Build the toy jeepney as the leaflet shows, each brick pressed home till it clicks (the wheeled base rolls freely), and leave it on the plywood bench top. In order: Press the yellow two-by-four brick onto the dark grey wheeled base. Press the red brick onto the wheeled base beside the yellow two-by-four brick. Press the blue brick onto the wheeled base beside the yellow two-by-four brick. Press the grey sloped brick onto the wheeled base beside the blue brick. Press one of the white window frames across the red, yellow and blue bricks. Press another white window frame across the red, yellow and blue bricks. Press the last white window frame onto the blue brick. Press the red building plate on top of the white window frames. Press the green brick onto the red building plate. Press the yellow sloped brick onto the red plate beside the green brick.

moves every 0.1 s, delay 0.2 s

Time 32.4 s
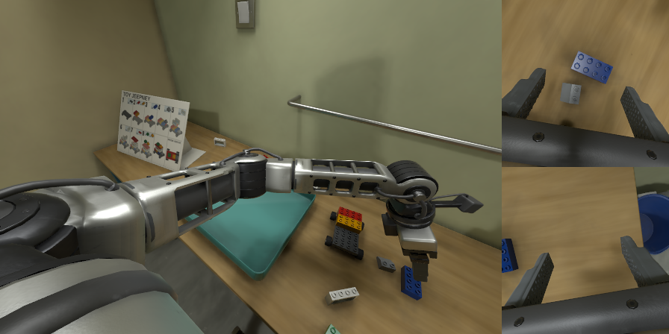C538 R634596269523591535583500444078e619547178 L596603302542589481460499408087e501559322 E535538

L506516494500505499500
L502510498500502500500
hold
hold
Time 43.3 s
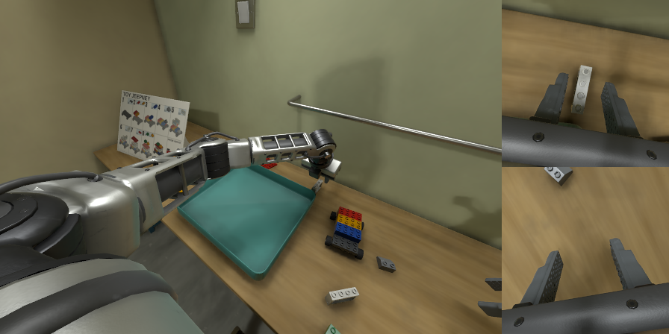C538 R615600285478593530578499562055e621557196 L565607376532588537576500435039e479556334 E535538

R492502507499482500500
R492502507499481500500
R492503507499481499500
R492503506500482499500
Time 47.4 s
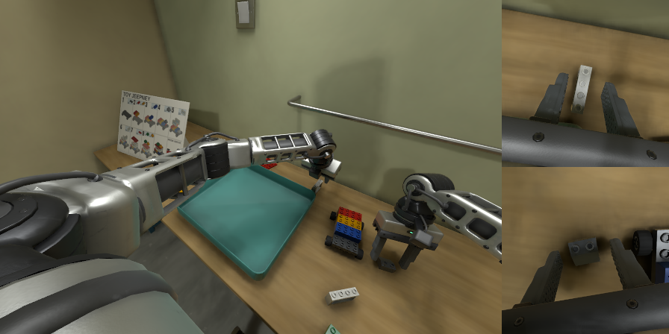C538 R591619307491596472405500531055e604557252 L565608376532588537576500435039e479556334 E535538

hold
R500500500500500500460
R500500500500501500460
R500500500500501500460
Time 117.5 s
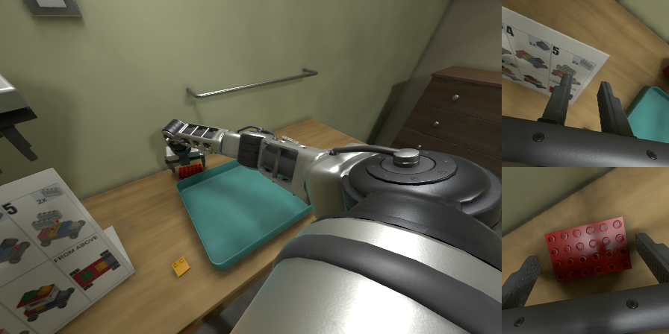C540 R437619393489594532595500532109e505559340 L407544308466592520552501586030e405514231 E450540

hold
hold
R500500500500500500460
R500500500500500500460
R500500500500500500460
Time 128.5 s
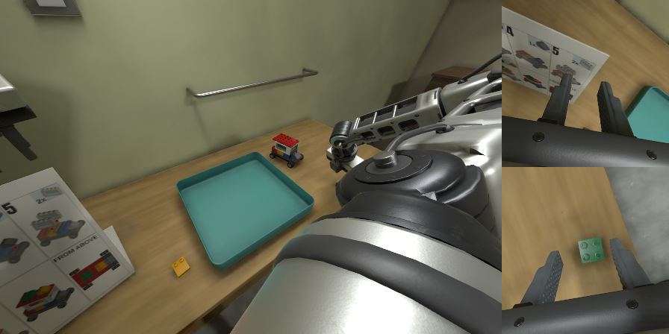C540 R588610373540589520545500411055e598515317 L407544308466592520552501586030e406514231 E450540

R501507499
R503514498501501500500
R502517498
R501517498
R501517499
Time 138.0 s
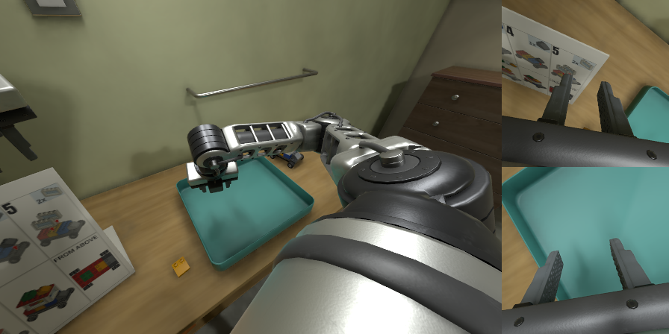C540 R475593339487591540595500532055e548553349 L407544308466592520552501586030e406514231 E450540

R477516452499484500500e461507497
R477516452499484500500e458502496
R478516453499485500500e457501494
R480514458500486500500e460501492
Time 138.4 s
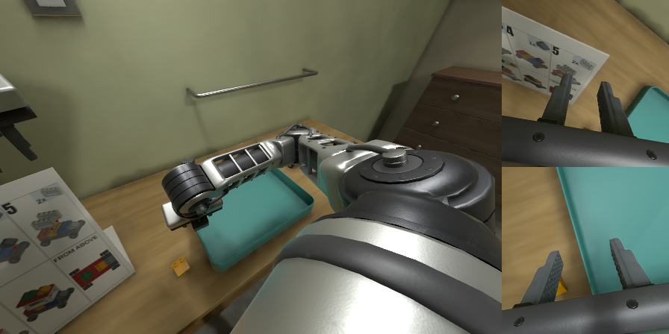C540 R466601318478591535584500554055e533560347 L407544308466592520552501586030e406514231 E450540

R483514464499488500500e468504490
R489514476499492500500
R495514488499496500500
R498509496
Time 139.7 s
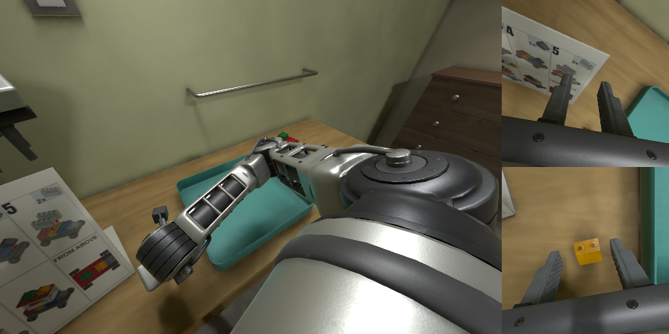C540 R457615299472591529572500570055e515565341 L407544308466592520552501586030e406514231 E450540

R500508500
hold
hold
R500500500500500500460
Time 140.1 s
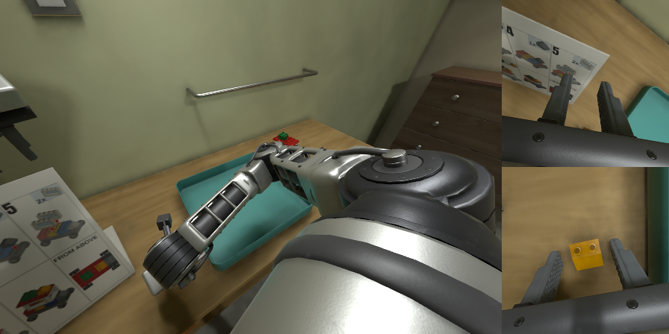C540 R457621299472591529572500569055e516568341 L407544308466592520552501586030e406514231 E450540

R500500500500500500460
R500500500500500500460
hold
R500499500
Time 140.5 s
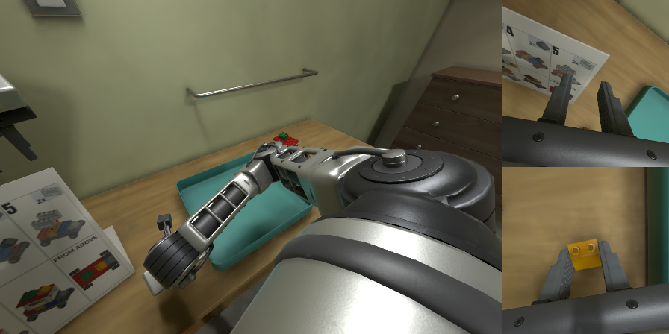C540 R457621299472591529572500569030e516568341 L407544308466592520552501586030e406514231 E450540

R500492500
R501483501
R505473508
R510467517
R516470528
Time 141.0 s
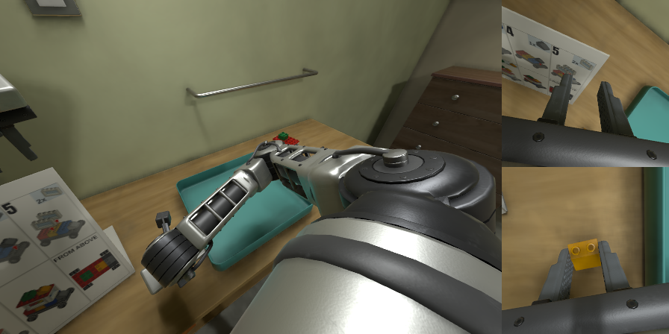C540 R457617299472591529572500569030e516566341 L407544308466592520552501586030e406514231 E450540

R521475537500499500500e543472518
R523477540e550470515
R524478540e552471509
R524479540
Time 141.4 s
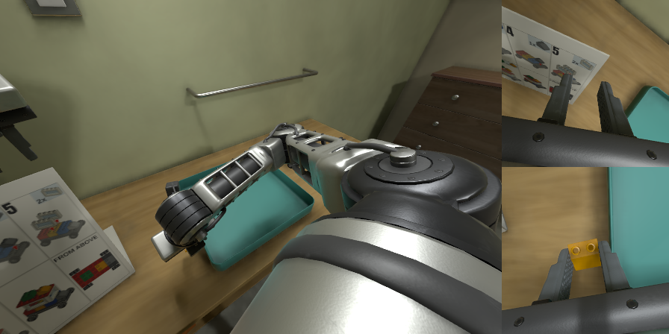C540 R464604310471591529571500570030e528557348 L407544308466592520552501586030e406514231 E450540

R524478541
R524478541501499500500
R524478541
R524478541
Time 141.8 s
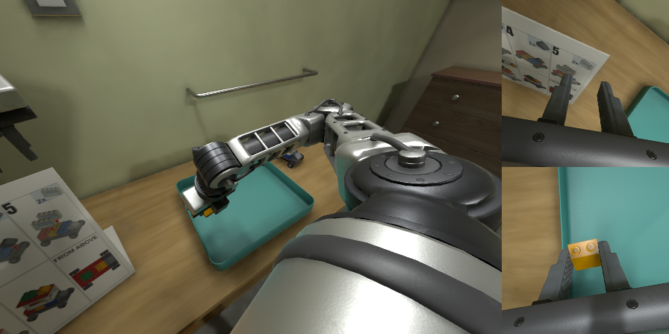C540 R474595328471591528571501570030e551545350 L407544308466592520552501586030e405514231 E450540

R524478540
R523478540
R523478540500499499500
R524478541
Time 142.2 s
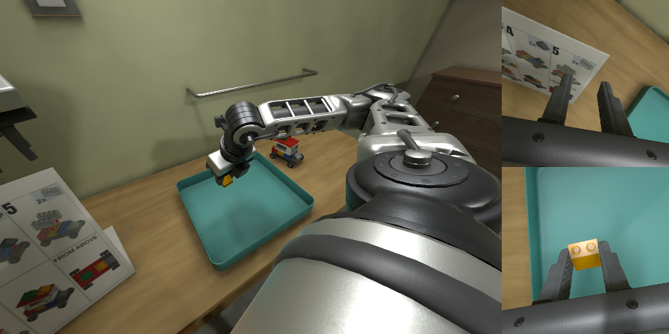C540 R484585346471591529571500571030e571536345 L407544308466592520552501586030e405514231 E450540

R524478541
R526481540
R528484540501499500500
R530490540
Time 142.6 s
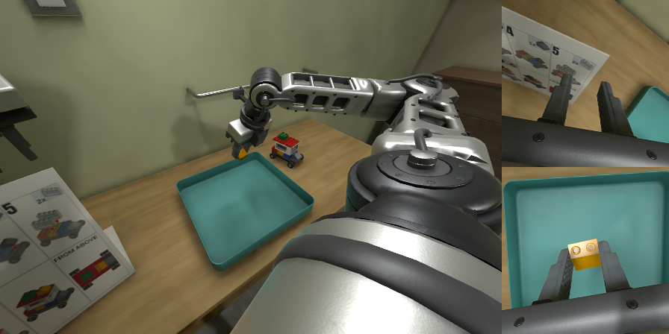C540 R494575364471592528570500571030e581531338 L407544308466592520552501586030e405514231 E450540

R532497539
R535505537e511500491
R537511535500499500500
R537515533
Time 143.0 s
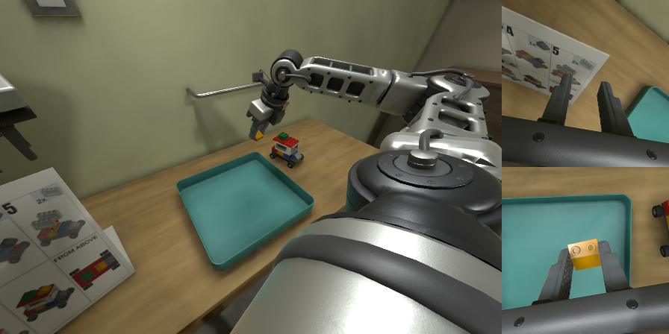C540 R507571381471591528569500572030e587529333 L407544308466592520552501586030e406514231 E450540

R537518531
R537518531
R537518531
R537518530500499500500
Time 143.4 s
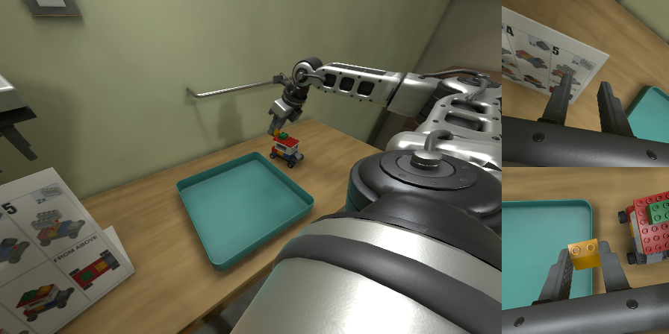C540 R523577396470591528569500573030e590529330 L407544308466592520552501586030e406514231 E450540

R535518529
R528518523
R519518516
R510518509501500499500
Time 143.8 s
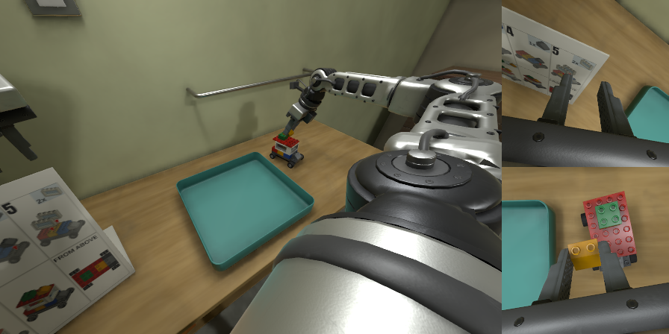C540 R539585410469591527568501573030e589529331 L407544308466592520552501586030e405514231 E450540

R503518503
R501511500
hold
hold
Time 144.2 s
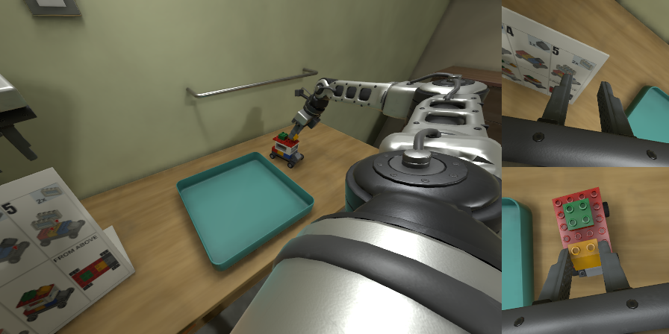C540 R544593414470591528568500573030e587530333 L407544308466592520552501586030e406514231 E450540

hold
R499503500
R499506500
R500506500
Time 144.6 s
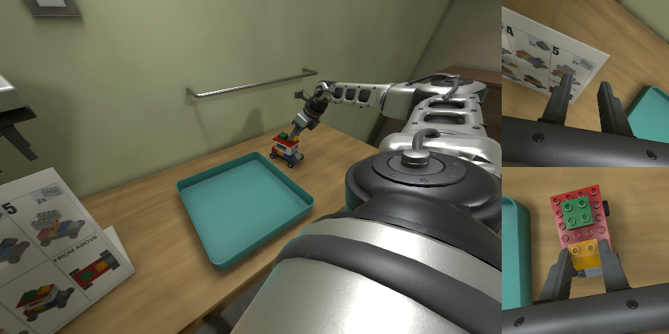C540 R544593414470591528568500573030e587530333 L407544308466592520552501586030e406514231 E450540

R500504500
R500503500
R500502501
R500501500
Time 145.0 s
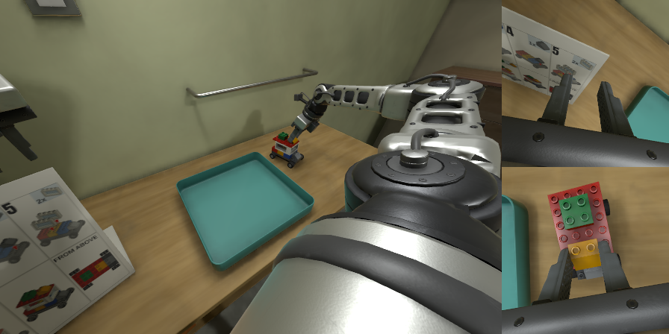C540 R544596414470591528568500573030e587530334 L407544308466592520552501586030e406514231 E450540

R500502499
R500505499
R500509500499500499500
R501513500
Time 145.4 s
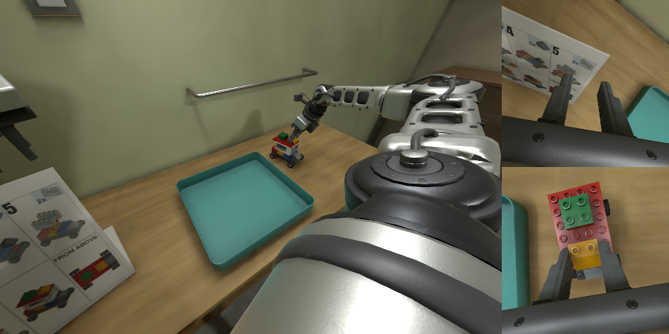C540 R544596414470591528568500573030e587530334 L407544308466592520552501586030e406514231 E450540

R501518499497500498500
R501520499
R502524498497499497500
R502525498
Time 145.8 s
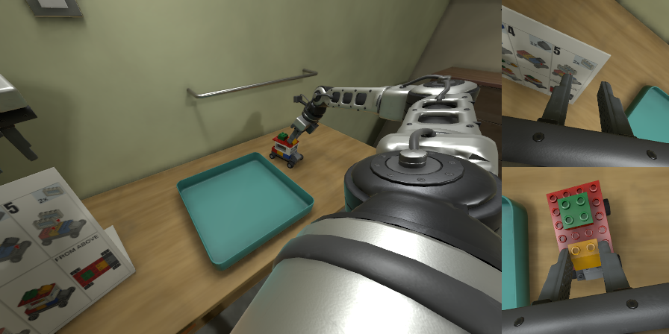C540 R544597415470591528568500573030e586531335 L407544308466592520552500586030e406514232 E450540

hold
hold
hold
R502517498498499498500
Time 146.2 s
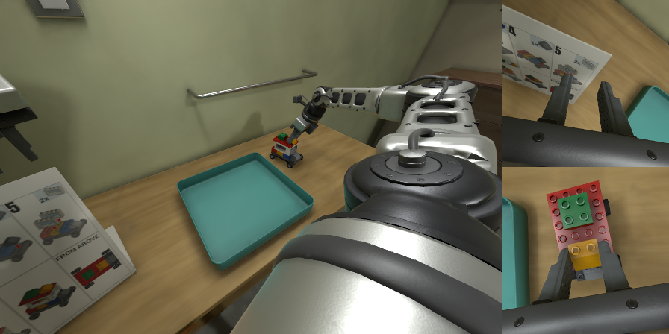C540 R544597416470591528568500573030e586531336 L407544308466592521552500586030e406514232 E450540

R502509498499499499500
R501504499
R500501500
R500499500
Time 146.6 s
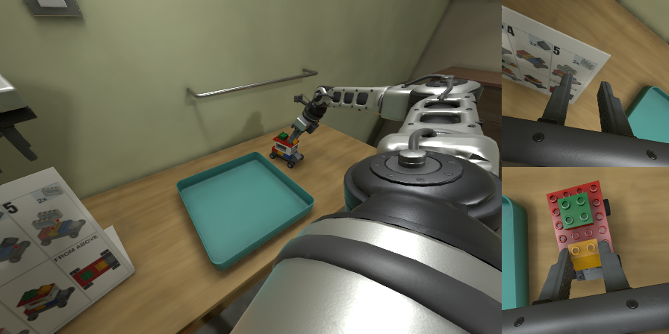C540 R544597415470591528568500573030e587530334 L407544308466592520552500586030e406514231 E450540

R500497500
R500498500
R500500500500500501516
R500501500
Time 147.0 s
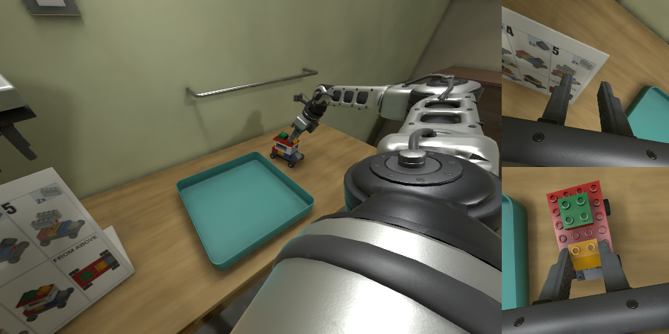C540 R544596414470592527567500574030e586530334 L407544308466592520552501586030e406514231 E450540

hold
hold
R500499500
R500494500
R500486500
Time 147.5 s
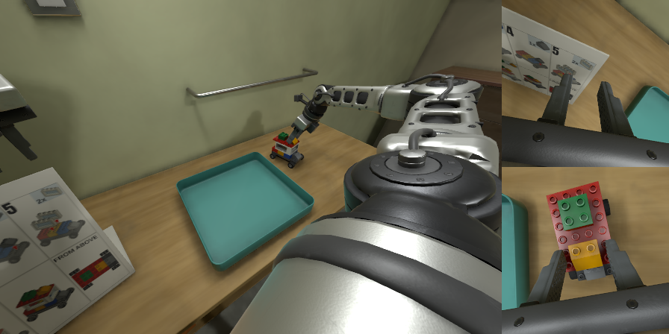C540 R544596414470591527567500574046e586530334 L407544308466592520552501586030e406514231 E450540

R500476500
R500467499500500500540
R504461496500500500540e508500493
R508460493500500500540
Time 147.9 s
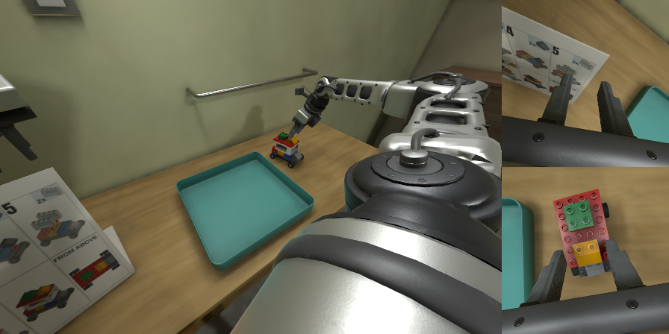C540 R544588414470591527567501574047e587530333 L407544308466592520552501586030e406514231 E450540

R509462491500500500524
R510467491
R507475493
R505484496
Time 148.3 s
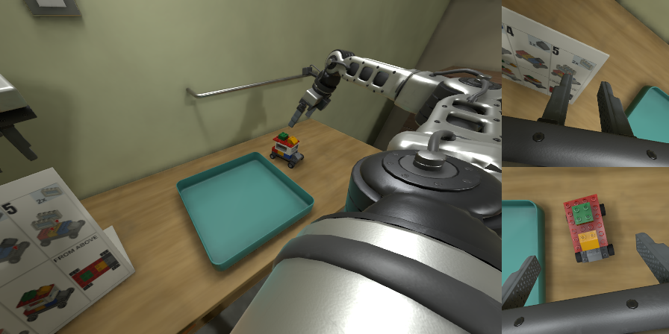C540 R547572411470591527567500574110e590529330 L407544308466592520552501586030e406514231 E450540

R502492498
hold
hold
hold
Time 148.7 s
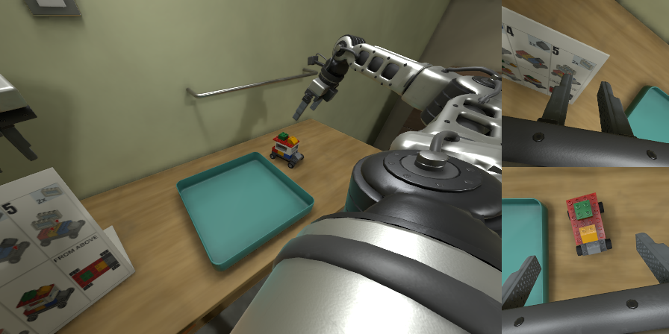C540 R549565409470591527567500574110e592528329 L407544308466592520552501586030e406514231 E450540

hold
hold
hold
hold
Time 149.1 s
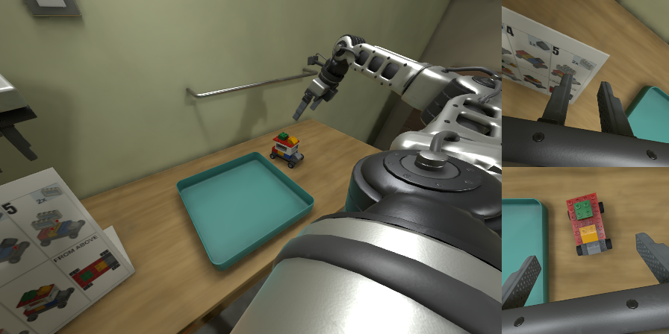C540 R549565409470591527567500574110e592528329 L407544308466592520552501586030e406514231 E450540

hold
hold
hold
hold
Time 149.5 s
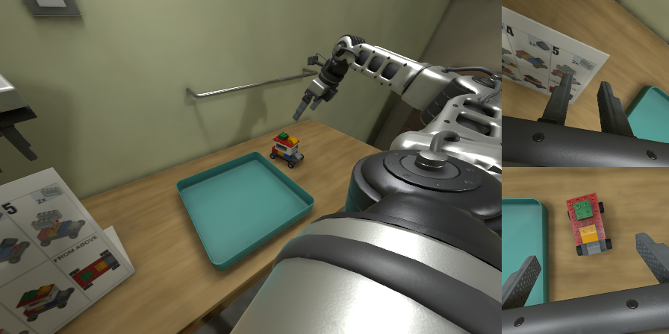C540 R549566409470591527567500574110e592528329 L407544308466592520552501586030e406514231 E450540

done
